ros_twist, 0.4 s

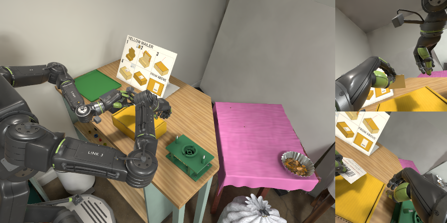R 555 -202 158, 5 13 -99, 100 6 5, 7, tips 15 36 125, 21 58 125, 4 58 125, -12 58 122, -28 60 109. L 506 -72 191, 77 -34 -54, -59 -6 -80, 0, tips 15 -44 124, 24 -54 125, 6 -59 124, -10 -43 56, -22 -42 51. Base. Camera 20 -778 883, 54 52 -67, 69 -72 0

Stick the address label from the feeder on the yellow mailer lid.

right_twist: {linear: {x: 0.000, y: 0.000, z: 0.000}, angular: {x: 0.00, y: 0.00, z: 0.00}}
right_gripper: {position: 0.006}
right_thumb: {thumb_x: 0.000, thumb_y: 0.000, thumb_z: 0.000}
right_index: {index_x: 0.000, index_y: 0.000, index_z: 0.000}
right_middle: {middle_x: 0.000, middle_y: 0.000, middle_z: 0.000}
right_ring: {ring_x: 0.000, ring_y: 0.000, ring_z: 0.000}
right_little: {little_x: 0.000, little_y: 0.000, little_z: 0.000}
left_twist: {linear: {x: -0.006, y: -0.002, z: -0.071}, angular: {x: -0.42, y: 0.02, z: 0.23}}
left_gripper: {position: 0.000}
left_thumb: {thumb_x: 0.000, thumb_y: 0.000, thumb_z: 0.000}
left_index: {index_x: 0.000, index_y: 0.000, index_z: 0.000}
left_middle: {middle_x: 0.000, middle_y: 0.000, middle_z: 0.000}
left_ring: {ring_x: 0.000, ring_y: 0.000, ring_z: 0.000}
left_little: {little_x: 0.000, little_y: 0.000, little_z: 0.000}
cmd_vel: {linear: {x: 0.000, y: 0.000}, angular: {z: 0.000}}
